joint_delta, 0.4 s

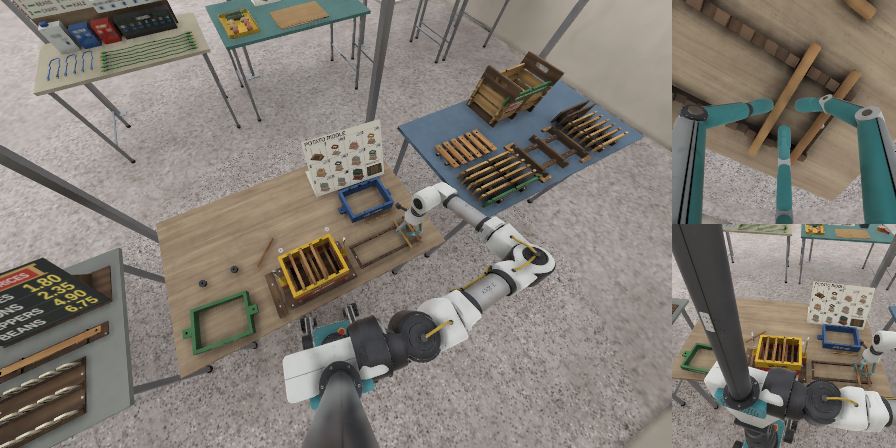R joints 101 83 -113 98 -92 74 -86, 443 -466 42, 0 0 -100, 20 -98 0, 28, tips 0 -21 200, 18 11 200, -18 10 200. Torso joints 309. Base. Camera 94 -27 1053, 42 -11 -90, -26 -97 -1

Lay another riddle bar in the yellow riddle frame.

R479492493492495474502499t500500500i500500500m500500500 B500500500
